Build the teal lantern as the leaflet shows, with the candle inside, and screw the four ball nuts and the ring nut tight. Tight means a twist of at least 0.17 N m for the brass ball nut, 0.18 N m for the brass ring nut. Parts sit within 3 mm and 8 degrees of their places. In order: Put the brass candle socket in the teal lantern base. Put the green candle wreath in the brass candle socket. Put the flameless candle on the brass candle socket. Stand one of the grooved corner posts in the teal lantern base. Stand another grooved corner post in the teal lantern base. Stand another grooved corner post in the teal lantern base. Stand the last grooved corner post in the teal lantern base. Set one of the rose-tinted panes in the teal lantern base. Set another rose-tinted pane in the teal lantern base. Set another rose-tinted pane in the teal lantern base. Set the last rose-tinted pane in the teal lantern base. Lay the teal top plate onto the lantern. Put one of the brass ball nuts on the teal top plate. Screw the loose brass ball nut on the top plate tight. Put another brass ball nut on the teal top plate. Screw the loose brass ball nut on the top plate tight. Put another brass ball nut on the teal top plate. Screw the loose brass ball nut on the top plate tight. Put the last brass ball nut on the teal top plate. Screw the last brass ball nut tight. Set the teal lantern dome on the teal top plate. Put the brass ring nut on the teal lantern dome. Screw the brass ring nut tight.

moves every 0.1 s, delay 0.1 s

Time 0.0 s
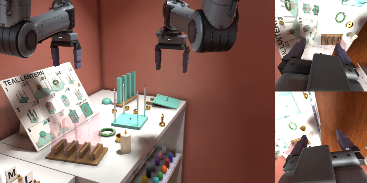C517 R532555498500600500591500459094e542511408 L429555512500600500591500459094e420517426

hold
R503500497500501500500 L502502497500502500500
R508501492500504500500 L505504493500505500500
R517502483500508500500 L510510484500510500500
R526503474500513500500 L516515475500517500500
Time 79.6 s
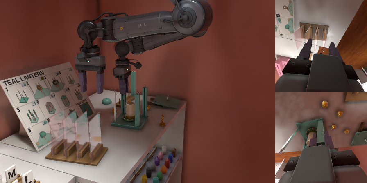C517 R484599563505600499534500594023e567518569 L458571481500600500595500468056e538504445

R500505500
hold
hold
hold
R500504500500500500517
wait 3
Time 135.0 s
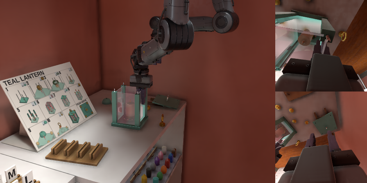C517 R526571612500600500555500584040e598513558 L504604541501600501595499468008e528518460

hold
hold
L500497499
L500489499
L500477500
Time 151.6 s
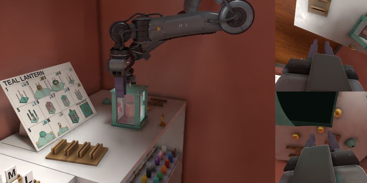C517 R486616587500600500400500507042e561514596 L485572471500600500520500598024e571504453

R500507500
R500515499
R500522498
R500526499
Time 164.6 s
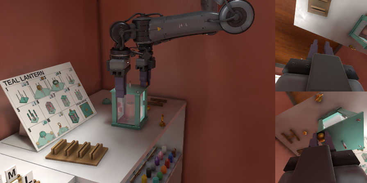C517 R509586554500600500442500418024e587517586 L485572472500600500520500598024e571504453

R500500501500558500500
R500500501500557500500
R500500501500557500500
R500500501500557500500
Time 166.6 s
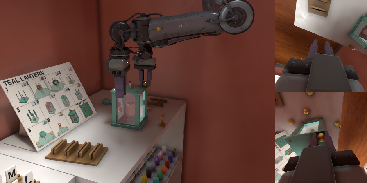C517 R509586555500600500590500456024e586517569 L485572472500600500520500598024e571504453

R500500499500556500500e500500499
R500500499500557500500e500500500
R500500499500557500500e500500498
R500500499500554500515e499499494
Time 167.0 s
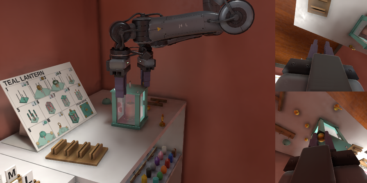C517 R509586554500600500524500403024e586517568 L485572472500600500520500598024e571504453

R500500499500539500508
R500500500499522500500e499498490
R500500500500510500500
hold
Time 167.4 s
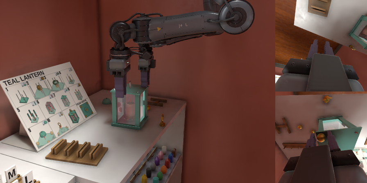C517 R509586554500600499475499403039e586516564 L485572471500600500520500598024e571504453

R499500500500500500500
hold
hold
hold
R500500500500475500500
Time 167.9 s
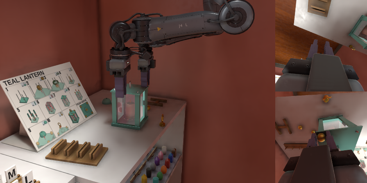C517 R509586554500600500472500404032e585516564 L485572472500600500520500598024e571504453

R500499500500451500500
R500499501500443500500
R500500500500442500500
R500500500499443500500
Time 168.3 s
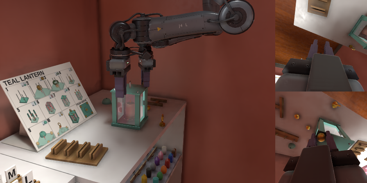C517 R509586554501600500531500405032e587517573 L485572472500600500520500598024e571504453

R500499500499444500500
R501499500500443500500
R500500500499443500500
R500500500499444500500
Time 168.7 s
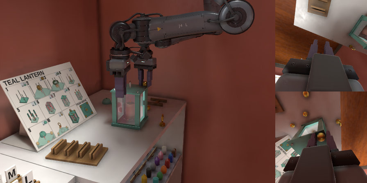C517 R509586554501600501593500464032e590517580 L485572472500600500520500598024e571504453

R500500500499444501500
R500500500500443500500
R500500500500443500500
R500500500499444500500
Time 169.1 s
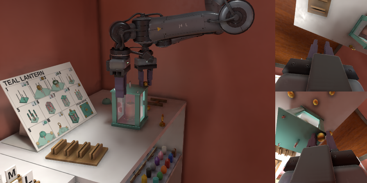C517 R509586554500600501587499549032e592516583 L485572472500600500520500598024e571504453

R501500500499444500500
R500500499500443500500
R499500500500443500500
R499500500500444500500
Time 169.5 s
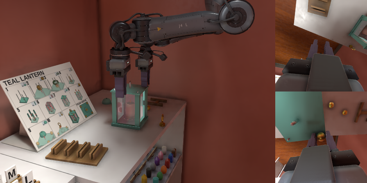C517 R509586554500600501517500599032e593516585 L485572472500600500520500598024e571504453

R500500500500444500500
R500500500500443500500e488502502
R500500500500443499500
R499500500500443499500
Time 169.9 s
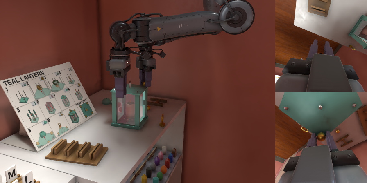C517 R509586554499600500435499576032e590516586 L485572472500600500520500598024e571504453

R500500499500444500500
R500500500500444500500
R500500501500444499500
R500500500500443499500e484499506
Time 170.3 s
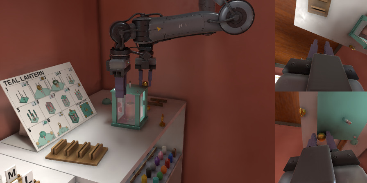C517 R509586554499600500400499497032e583517589 L485572472500600500520500598024e571504453

R500500500500443500500e494499503
R501501500500444499500e500500498
R501500499500444499500e502500495
R500500499500443500500e501500498
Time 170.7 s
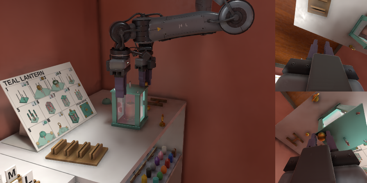C517 R509586554500600500438500421032e579517590 L485572472500600500520500598024e571504453

R500500500500446500482e499501501
R499500501500461500500e499500500
R499500500500478500500
R501500500500490500500e501500500
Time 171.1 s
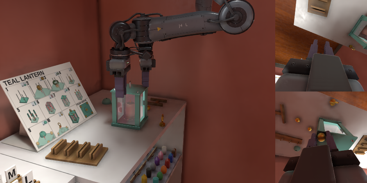C517 R509586554500600500510500400032e578517590 L485572472500600500520500598024e571504453

hold
hold
hold
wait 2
R500500500500524500500
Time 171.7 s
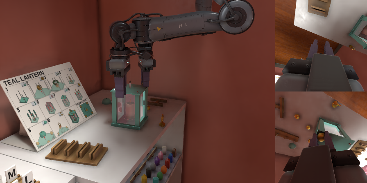C517 R509586554500600500519500402024e579517590 L485572471500600500520500598024e571504453

R500500500500549500500
R500500500499557500500
R500500500499558500500
R500500500500558500500
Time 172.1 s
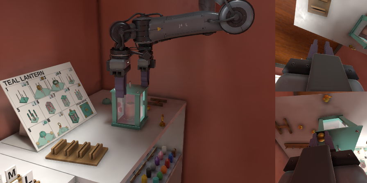C517 R509586554500600500461500408024e584517587 L485572471500600500520500598024e571504453

R500500500500558500500
R500500500500558500500
R500500500500557500500
R500500500500557500500
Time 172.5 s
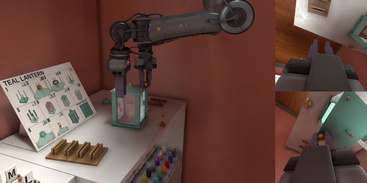C517 R509586554500600500404500472024e590516585 L485572472500600500520500598024e571504453

R500500500500557500500
R500500500499557500500
R501500500500557500500
R501500500500557500500
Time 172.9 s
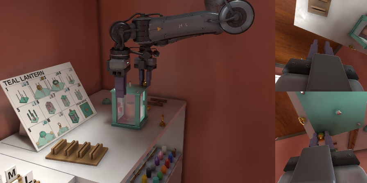C517 R509586554500600500418500557024e593516584 L485572471500600500520500598024e571504453

R501500500500557500500
R501500500500557500500
R501500500500556500500
R501500500500556500500
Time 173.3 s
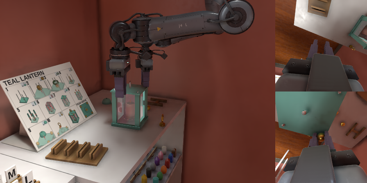C517 R509586554500600500492500600024e593516582 L485572471500600500520500598024e571504453

R501500500500557500500
R501500500500557500500e491502486
R501500500499557500500
R501500500499557500500
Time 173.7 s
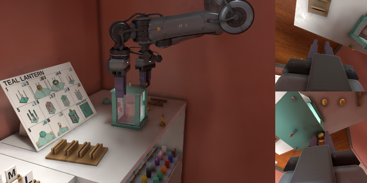C517 R509586554500600501572500569024e590517579 L485572471500600500520500598024e571504453

R501500499499556500500
R500500499500556500500e491500480
R501500499500557499500e494500487
R501500499499557500500e499500495
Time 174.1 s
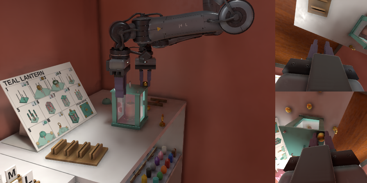C517 R509586554500600501599500488024e586517570 L485572472500600500520500598024e571504453

R501500499499556500500e500500498
R501500499500556499500e499500499
R501500499500557499500e500499499
R501500499500557500500e500500500
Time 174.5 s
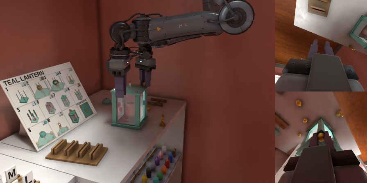C517 R509586554500600500554500416024e586517568 L485572472500600500520500598024e571504453

R501500499500554500515e500500498
R500500499500539500508
R500500499499522500500e498499492
R501500499499509500500
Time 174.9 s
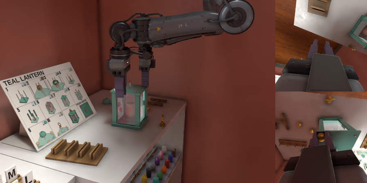C517 R509586554500600500480500402024e586516566 L485572472500600500520500598024e571504453

R500500500500502500500
R499499500
hold
R500500500
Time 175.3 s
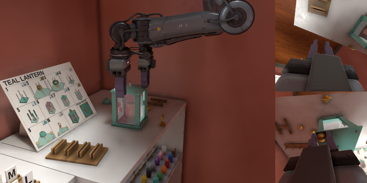C517 R509586554500600500472500404032e586517565 L485572472500600500520500598024e571504453

hold
hold
hold
R500500500500475500500
R500500500500451500500
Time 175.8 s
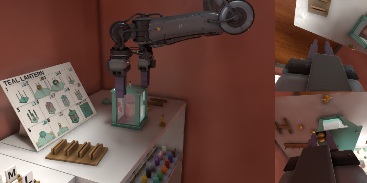C517 R509586554500600500478500403032e586517565 L485572471500600500520500598024e571504453

R500500502500444500500
R500499500500443500500
R500499499500443500500
R500500500499443500500
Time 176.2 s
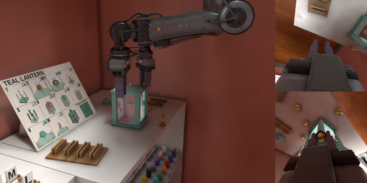C517 R509586554501600501551500414032e588517576 L485572472500600500520500598024e571504453

R500500500499443500500
R501500500499444500500
R500499500499444500500
R500499500500444500500
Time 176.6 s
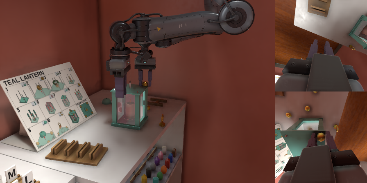C517 R509586554501600500600499496032e591517581 L485572472500600500520500598024e571504453

R500500500500443500500
R500500501499443500500
R500500500499443500500
R500500500500444500500
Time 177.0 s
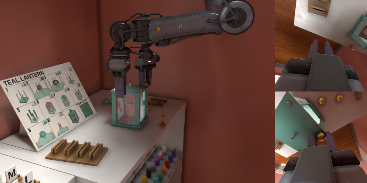C517 R509586554500600501566499575032e593516583 L485572472500600500520500598024e571504453

R499500500500444500500
R499500500499444500500
R500500499499443500500
R500500499500443500500e490501504
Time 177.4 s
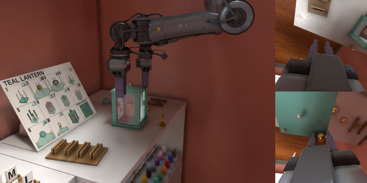C517 R509586554500600500484500599032e592516585 L485572472500600500520500598024e571504453

R500500501500444500500
R500500501500443500500
R500500499500443500500
R499500500500443499500
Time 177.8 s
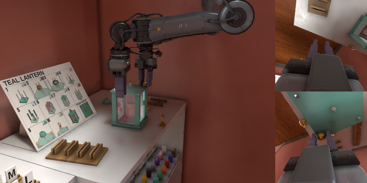C517 R509586554499600500413499550032e588517587 L485572472500600500520500598024e571504453

R500500500500444499500
R500500499500444500500
R500501500500444500500e485499509
R500500501500443500500e495500500
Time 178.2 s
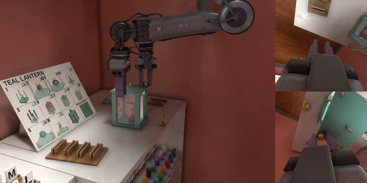C517 R509586554499600500406499465032e580517590 L485572472500600500520500598024e571504453

R501500499500443499500e499500497
R500500500500443500500e499500498
R499500500500443500500e500500499
R500500500500446500482e502501498
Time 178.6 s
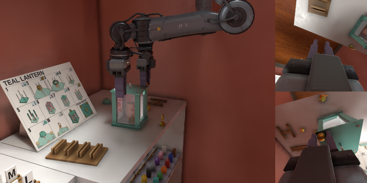C517 R509586554500600500468500405032e578517590 L485572472500600500520500598024e571504453

R501500499500461500500e502500499
R500500501500478500500e501500500
R500500501500490500500
hold
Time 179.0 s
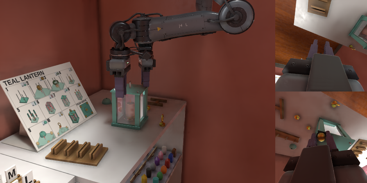C517 R509586554501600500518499402031e579517590 L485572472500600500520500598024e571504453

hold
hold
hold
R500501500500525500500
R500501500500549500500
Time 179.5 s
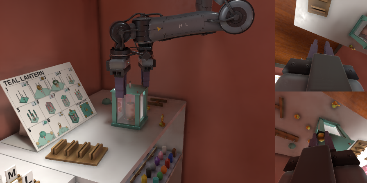C517 R509586554500600500519500402024e579517590 L485572471500600500520500598024e571504453

R500501500500557500500
R500501500500558500500
R500501500500558500500
R500501500500558500500
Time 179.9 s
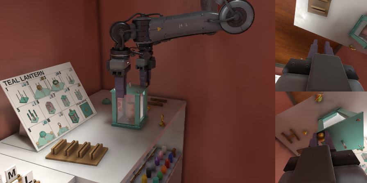C517 R509586554500600500434500425024e586517587 L485572472500600500520500598024e571504453

R500501501500558500500
R500501501499558500500
R500501501499558500500
R500501501500558500500
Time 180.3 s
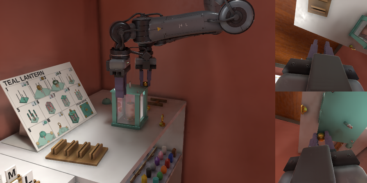C517 R509586554499600499400499505024e591516585 L485572471500600500520500598024e571504453

R501501501500557500500
R501501501500557500500
R501501501500557499500
R501501500500557499500
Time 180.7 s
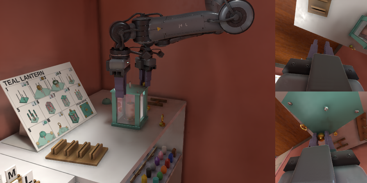C517 R509586554499600500441499581024e593516584 L485572471500600500520500598024e571504453

R501501500500556500500
R501501500500557500500
R501501500500557500500
R501501500499556500500
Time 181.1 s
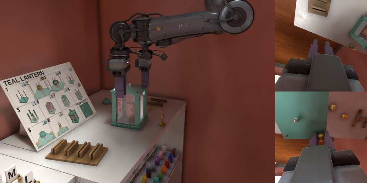C517 R509586554499600501514499599024e592516582 L485572471500600500520500598024e571504453

R501501499499556500500
R501501499499557500500e490502483
R501501499499557500500
R501500499499557500500
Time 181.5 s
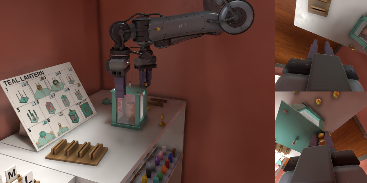C517 R509586554500600501591500542024e589517577 L485572471500600500520500598024e571504453

R501500499499556500500
R501500499500556500500e495498483
R501500499500557499500e498499493
R500500499499557500500e500500498
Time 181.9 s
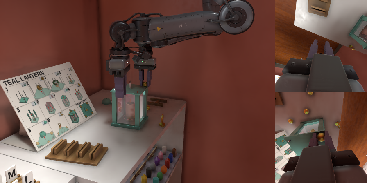C517 R509586555500600501590500457024e586517569 L485572472500600500520500598024e571504453

R500500499499557500500e501500500
R500500499500558500500e500500498
R500500499500558500500e500499497
R500500499499555500500e499499495
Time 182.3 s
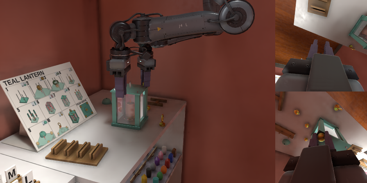C517 R509586554500600500525500403024e586517568 L485572472500600500520500598024e571504453

R500500499500540500500
R499500499500524500500
R499500500500511500500
hold
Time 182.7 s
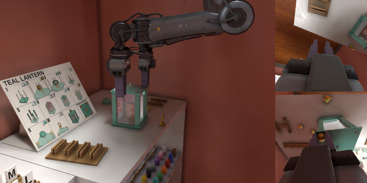C517 R509586554500600500473500404025e585516564 L485572472500600500520500598024e571504453

hold
R500500500500501500515
R500500500500501500508e500500503
Re500500504
hold
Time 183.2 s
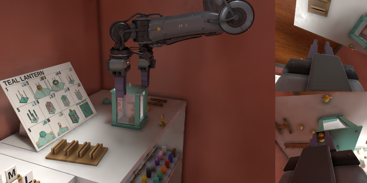C517 R509586554500600500472500404025e585516564 L485572472500600500520500598024e571504453

hold
hold
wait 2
R500498500500493500500e500501513
R500494500500485500500
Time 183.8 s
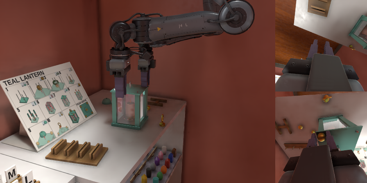C517 R509586554500600500472500404032e585516565 L485572472500600500520500598024e571504453

R500489501500475500500e499502536
R499485500499465500500e498501541
R500484501500460500500e498500537
R501483500500458500500e499498529
